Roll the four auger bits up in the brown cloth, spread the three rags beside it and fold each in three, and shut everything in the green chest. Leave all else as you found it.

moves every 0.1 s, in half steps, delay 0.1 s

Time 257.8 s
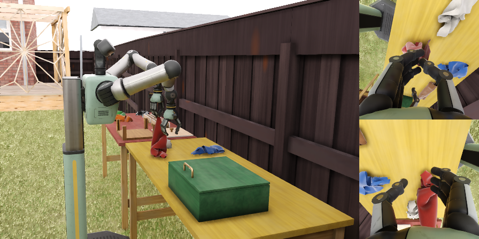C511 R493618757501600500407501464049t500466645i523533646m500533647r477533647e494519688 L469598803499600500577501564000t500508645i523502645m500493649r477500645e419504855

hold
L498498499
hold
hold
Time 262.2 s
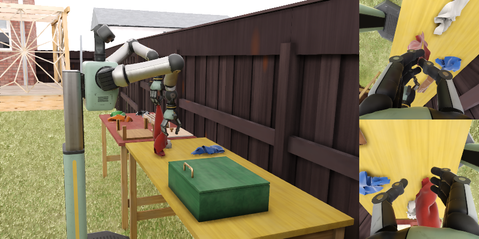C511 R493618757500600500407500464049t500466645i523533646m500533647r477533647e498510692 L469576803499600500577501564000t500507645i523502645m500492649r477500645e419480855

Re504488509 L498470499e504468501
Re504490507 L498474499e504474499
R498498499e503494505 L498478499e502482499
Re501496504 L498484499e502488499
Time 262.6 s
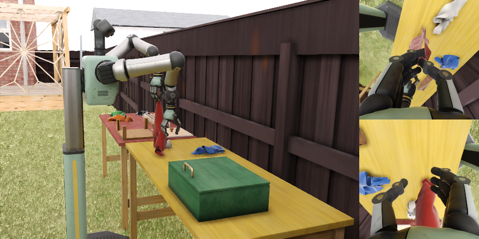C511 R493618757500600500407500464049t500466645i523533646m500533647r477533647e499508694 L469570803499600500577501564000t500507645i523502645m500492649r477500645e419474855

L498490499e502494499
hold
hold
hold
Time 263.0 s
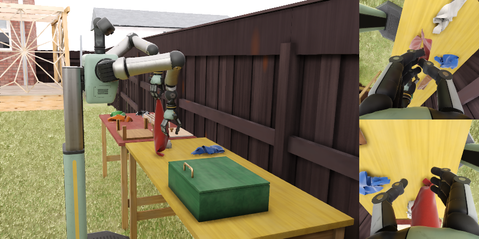C511 R493618757500600500407501464049t500466645i523533646m500533647r477533647e499507694 L469568803499600500577501564000t500507645i523502645m500492649r477500645e419473855

R499498496512500505500 L498488499499502498500
R498500494523500508500 L498478499
R498502492530500511500 L498472494500504500500
R498502492530500511500 L498472494500504500500
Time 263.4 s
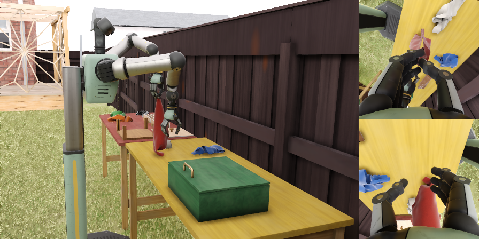C511 R492618757496599511407501464049t500466645i523533646m500533647r477533647e500510682 L469566804500600500577500563000t500507645i523502645m500492649r477500645e418472855

R500504492530500511500 L499472496500504500500
R499504496530500511500 L498474501500504500500
R499502496530502511500 L496474501500504500500
R497502497530502511500 L496474501500504500500
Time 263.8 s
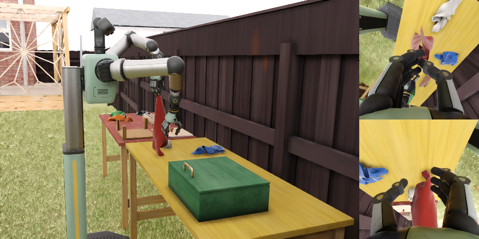C511 R493619756488594533406501465049t500466645i523533646m500533647r477533647e497517665 L469560803500600500580500561000t500507645i523502645m500492649r477500645e416470854

R497504497530500511500 L498474501e491480490
R499504496530500511500 L498474499499504498500e488476487
R498504494530500511500 L498474499e486476485
R498504494528500511500 L496476499500504500500e488480485
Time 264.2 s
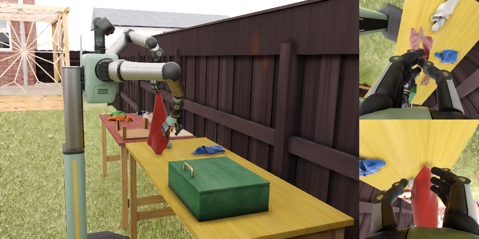C511 R492620756481582554406501465049t500466645i523533646m500533647r477533647e492524652 L469554803500600500581500558000t500507645i523502645m500492649r477500645e412465852

L496484501
R498498501507500502500
R499498502502500499500
hold
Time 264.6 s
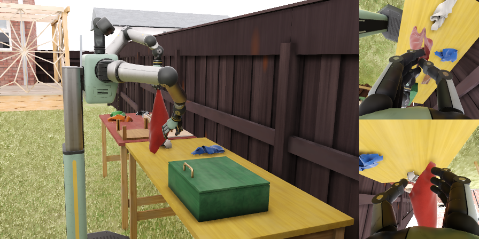C511 R492620755478576561406500466049t500466645i523533646m500533647r477533647e491527648 L469552803500600500582500557000t500507645i523502645m500492649r477500645e411464851

hold
hold
hold
hold
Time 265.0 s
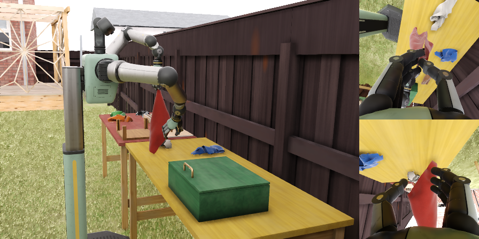C511 R493620756478577561406501466049t500466645i523533646m500533647r477533647e491527648 L469552803500600500582500557000t500507645i523502645m500492649r477500645e411464851

L496498501
hold
hold
hold
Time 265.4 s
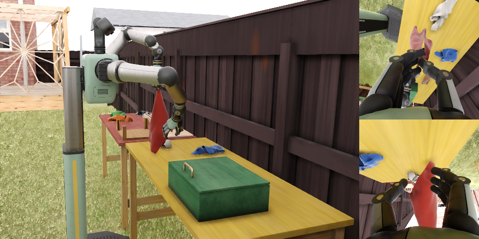C511 R493620756478577561406501466049t500466645i523533646m500533647r477533647e491527648 L469552803500600500582500557000t500507645i523502645m500492649r477500645e411463851

hold
hold
hold
hold
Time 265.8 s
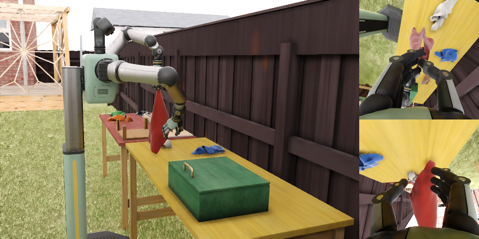C511 R493620756478577561406501466049t500466645i523533646m500533647r477533647e491527648 L469552803500600500582500557000t500507645i523502645m500492649r477500645e411463851

hold
hold
hold
hold
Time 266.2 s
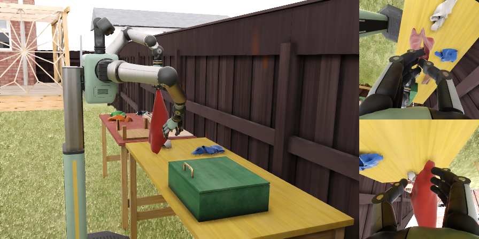C511 R493620756478577561406501466049t500466645i523533646m500533647r477533647e491527648 L469552803500600500582500557000t500507645i523502645m500492649r477500645e411463851

hold
hold
hold
hold
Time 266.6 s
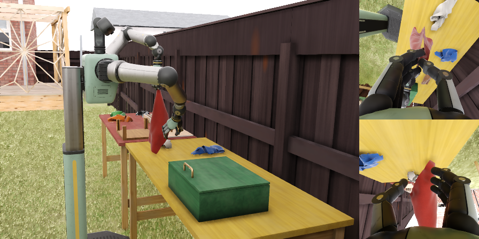C511 R493620756478577561406501466049t500466645i523533646m500533647r477533647e491527648 L469552803500600500582500557000t500507645i523502645m500492649r477500645e411463851

hold
hold
hold
hold
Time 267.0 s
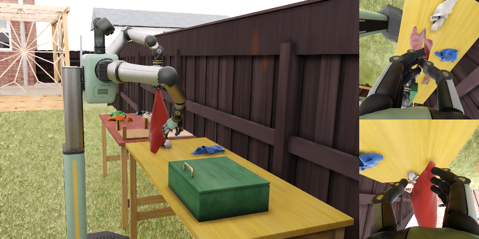C511 R493620756478577561406501466049t500466645i523533646m500533647r477533647e491527648 L469552803500600500582500557000t500507645i523502645m500492649r477500645e411463851

hold
hold
hold
hold
R495498503500502500500t500503500i500497500m500497500r500497500 L501498502500486500500
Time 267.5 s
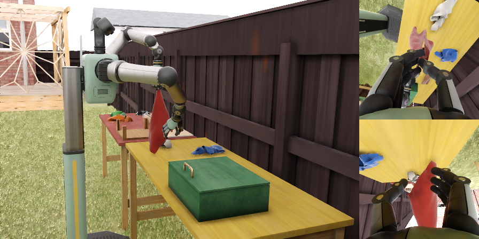C511 R493620756478577561406501466049t500466645i523533646m500533647r477533647e491527648 L469552803500600500582500557000t500507645i523502645m500492649r477500645e411463851

R491500506500506500500t500504500i500498500m500498500r500498500 L502498501500474500500
R490500509500506500500t500501500i500499500r500499500 L504498501500468500500
R491498506500506500500t500502500i500499500m500498500r500499500 L504498501500468500500
R489498507500506500500t500501500m500499500 L505498503500468500500
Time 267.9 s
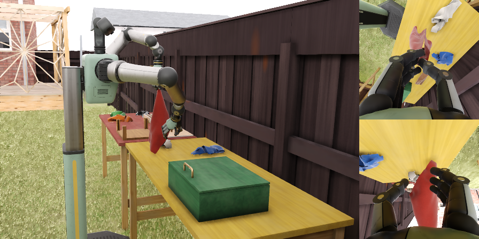C511 R491620757480577561405500469045t500468645i523531646m500531647r477531647e491527648 L470552803500600500570500572000t500507645i523502645m500492649r477500645e412465851

R489500507500506500500i500499500r500499500 L505500503502470499500
R492500508500506500500i500499500r500499500 L504498501501470498500
R491500506500506500500 L504498501499468498500e505498495
R489498507500504500500 L505498503500468500500e501490489
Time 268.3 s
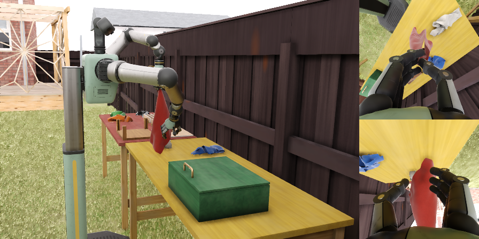C511 R490621758483577562404500473044t500469645i523531646m500530647r477531647e491528648 L472552804501600500551500586000t500507645i523502645m500492649r477500645e413465851

R489498507500506500500 L504498501500468500500e500486485
R491500506500506500500 L504498501500470500500
R491500506500506500500 L504498501500470500500
R492498508500506500500 L505498503500468500500
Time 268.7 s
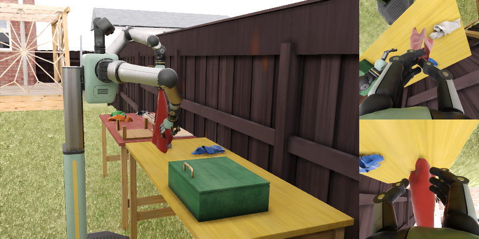C511 R489621760485577563403500477044t500469645i523530646m500530647r477530647e491529649 L473552804500600500530500595000t500507645i523502645m500492649r477500645e414463849

R492498508 L505498503500468500500
R491500506500504500500 L504498501499470498500
R491500506500506500500 L504498501499468498500e507502496
R489498507499506498500 L504498501500468500500
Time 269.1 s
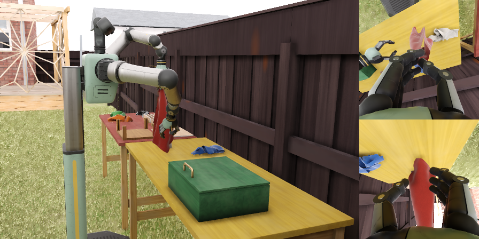C511 R487621761488577563402500481044t500469645i523530646m500530647r477530647e491530649 L475552804501600500506500600000t500507645i523502645m500492649r477500645e415464849

R489498507499506498500 L504498501500470500500
R491500506500506500500 L505498503500470500500
R492500508500506500500 L505498503500468500500e504496491
R492498508500506500500 L504498501500468500500e500488484
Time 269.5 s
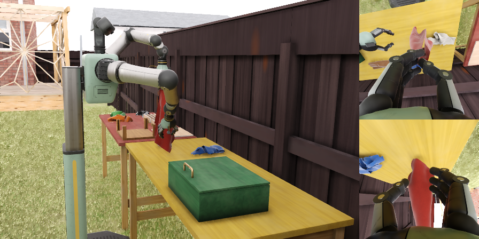C511 R486621763491577563401500486044t500469645i523530646m500530647r477530647e491531650 L477552805500600500483500598000t500507645i523502645m500492649r477500645e416465848

R491498506500506500500e503500505 L504498501500468500500
R489498507502506499500e504498507 L504498501499468498500
R492500508502506499500e504500507 L504498501499470498500
R492500508500506500500e504502507 L505498503500470500500
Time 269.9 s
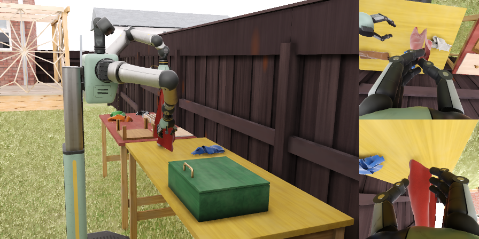C511 R484621764494576564400500490044t500469645i523530646m500530647r477530647e492531651 L478552805500600500459500591000t500507645i523502645m500492649r477500645e416464848

R491498506e502506508 L505498503500470500500
R491500506500506500500 L504498501502468499500
R489500507500506500500 L504498501502468499500
R489498507500506500500 L502498501500470500500e507502496
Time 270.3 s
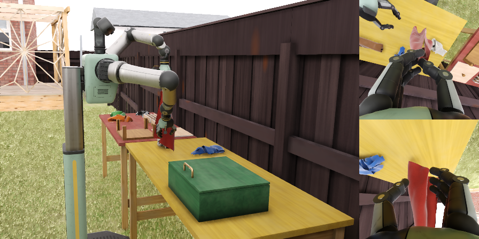C511 R483621766496576564400500494044t500469645i523530646m500530647r477530647e492532652 L480552805500600501439500579000t500507645i523502645m500492649r477500645e418465847

R491498506500506500500 L502498501500470500500e502494491
R492500508500506500500 L504498501500470500500e500488485
R492500508500506500500 L504498501500470500500
R491498506500506500500 L504496501499468498500
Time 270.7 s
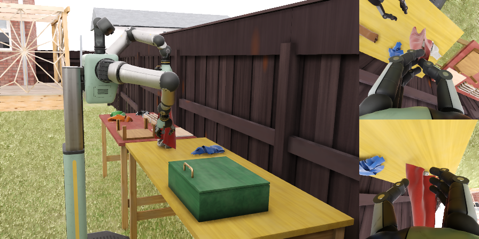C511 R482621768499576564400500499044t500469645i523530646m500530647r477530647e493533654 L482551806500600500423500563000t500507645i523502645m500492649r477500645e418464845

R491498506499506498500 L505498503499468498500
R490500509 L505498503500470500500
R490500509500504500500 L504498501500470500500
R491500506500506500500 L504498501500468500500e509502494
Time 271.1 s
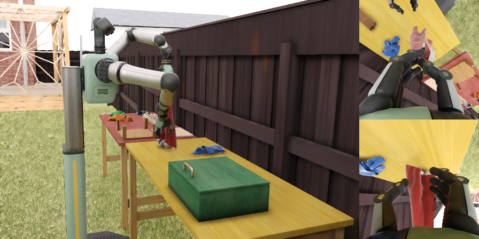C511 R480622769502577564400500502044t500469645i523530646m500530647r477530647e493534655 L483551806500600500410500544000t500507645i523502645m500492649r477500645e420465846

R491498506500506500500 L504498501500470500500
R489498507500506500500 L504498501500470500500e505494488
R491500506500506500500 L504498501500468500500e502490485
R491500506500506500500 L504496501499468498500
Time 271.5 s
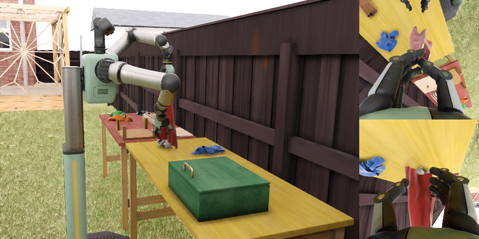C511 R479622771504577564400500507044t500469645i523530646m500530647r477530647e494535657 L485551806500600500402500521000t500507645i523502645m500492649r477500645e420464844

R491498506500506500500 L504498501499470498500
R490498509500506500500 L505498503500470500500
R492500508 L502498501500472500500
R493500504500502500500 L500498500502482499500
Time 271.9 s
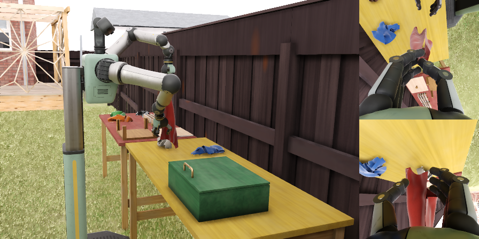C511 R478622772507577564401500511044t500469645i523530646m500530647r477530647e494536659 L487551806500600500400500498000t500507645i523502645m500492649r477500645e421465844

hold
L498498499500500500500
hold
hold
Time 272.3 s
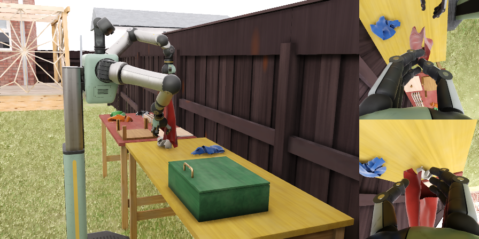C511 R477622773507577564401500512044t500469645i523530646m500530647r477530647e494536659 L487551806500600500400500493000t500507645i523502645m500492649r477500645e422465844

hold
hold
hold
hold
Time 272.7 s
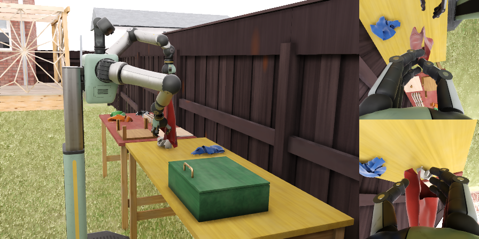C511 R477622773507577564401500512044t500469645i523530646m500530647r477530647e494536659 L487551806500600500400500493000t500507645i523502645m500492649r477500645e422465844

hold
hold
hold
hold
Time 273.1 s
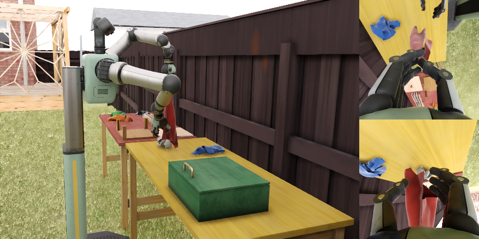C511 R477622773507577564401500512044t500469645i523530646m500530647r477530647e494536659 L487551806500600500400500493000t500507645i523502645m500492649r477500645e422465844

hold
hold
hold
hold
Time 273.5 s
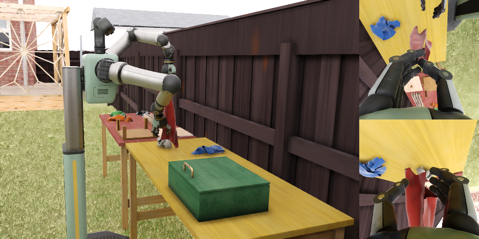C511 R477622773507577564401500512044t500469645i523530646m500530647r477530647e494536659 L487551806500600500400500493000t500507645i523502645m500492649r477500645e422465844

hold
hold
hold
hold
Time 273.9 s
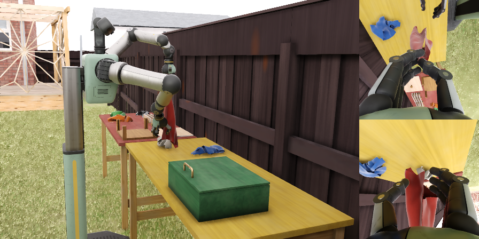C511 R477622773507577564401500512044t500469645i523530646m500530647r477530647e494536659 L487551806500600500400500493000t500507645i523502645m500492649r477500645e422465844

hold
hold
hold
hold
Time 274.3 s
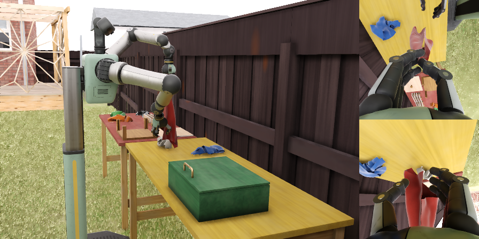C511 R477622773507577564401500512044t500469645i523530646m500530647r477530647e494536659 L487551806500600500400500493000t500507645i523502645m500492649r477500645e422465844

hold
hold
hold
hold
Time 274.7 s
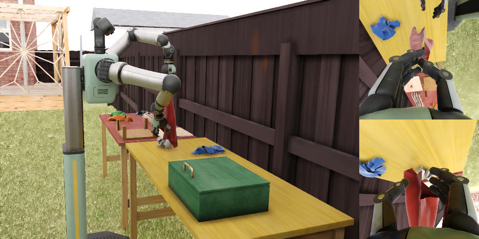C511 R477622773507577564401500512044t500469645i523530646m500530647r477530647e494536659 L487551806500600500400500493000t500507645i523502645m500492649r477500645e422465844

hold
hold
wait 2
R495504503505506497500t500502500i500499500m500498500r500498500
R492510508511512495500t500504500i500496500m500496500r500496500
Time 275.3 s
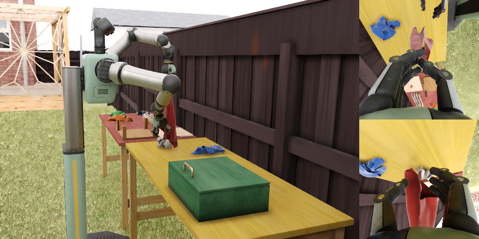C511 R477622773509576565401500514043t500469645i523530646m500530647r477530647e494538659 L487551806500600500400500493000t500507645i523502645m500492649r477500645e422465844

R490512509515514494500t500504499i500498500m500498500r500498500
R492512508515514494500t500501500m500499500r500499500
R492512508515514494500t500501500m500499500
R492512508515516494500t500505499i500497499m500497499r500497499
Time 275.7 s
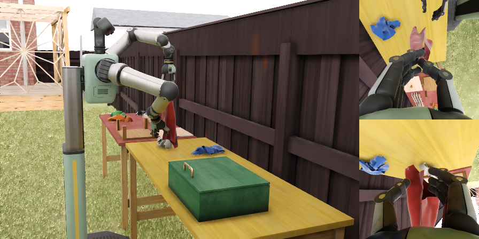C511 R476625775519568571403502524038t500472645i523528646m500527647r477528647e491547657 L487551806500600500400500493000t500507645i523502645m500492649r477500645e422465844

R490512509515516494500t500501500i500499500m500499500r500498500
R490512511515514494500t500502500i500499500m500498500
R490512511515514494500t500498500m500500501e484546510
R490512509515514494500i500499500
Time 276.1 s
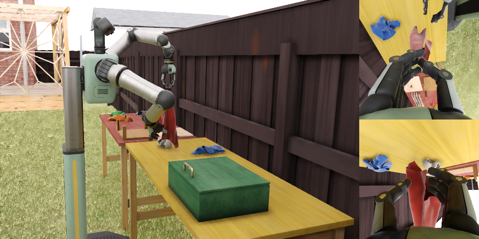C511 R475627777529559575406502535034t500474645i523527646m500526647r477526647e487557657 L487551806500600500400500493000t500507645i523502645m500492649r477500645e422465844

R490512509515514494500t500499500
R492512510513514495500m500500499
R490512511515516494500
R490512511515516494500
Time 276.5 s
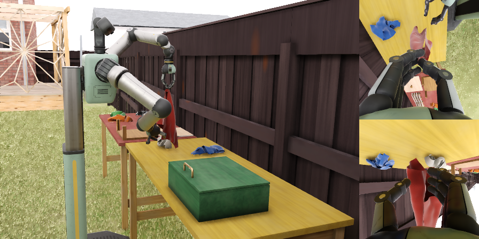C511 R474630780540551577411502545035t500473644i523526646m500526646r477526647e482569661 L487551806500600500400500493000t500507645i523502645m500492649r477500645e422465844

R492512510515514494500
R495510512513514495500
R499508511509510496500
R501506512
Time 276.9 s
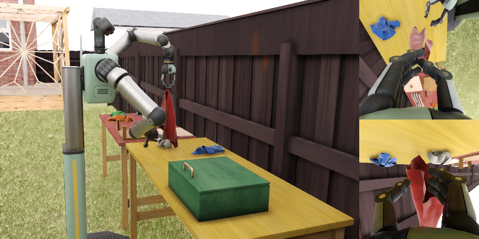C511 R473633782548542577415500553035t500473644i523526646m500526646r477526647e476579666 L487551806500600500400500493000t500507645i523502645m500492649r477500645e422465844

R504506514
R506506515
R508504514
R507504513
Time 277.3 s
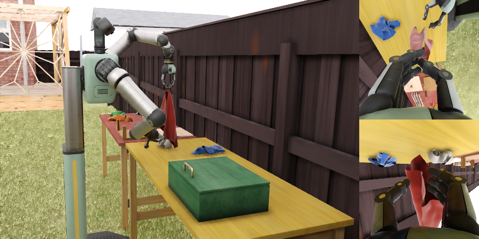C511 R475634785549542577416501554035t500473644i523526646m500526646r477526647e476579668 L487551806500600500400500493000t500507645i523502645m500492649r477500645e422465844

R502502508
hold
hold
hold
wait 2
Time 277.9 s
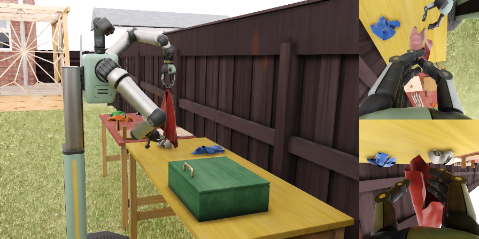C511 R476634786549542577415500553035t500473644i523526646m500526646r477526647e476579669 L487551806500600500400500493000t500507645i523502645m500492649r477500645e422465844

hold
hold
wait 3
R497498505t500499500r500501500
R496496509
